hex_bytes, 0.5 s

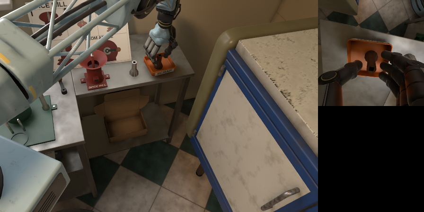R 93 804 910, 0 100 0, -88 0 -47, 43, tips 0 -33 176, 30 32 178, 0 33 178, -30 32 178. Base. Camera 879, 9 80 60, 99 -11 0

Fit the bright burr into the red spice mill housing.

7E5AAA503800800800B8C800800800800800800800800800800800800800800800
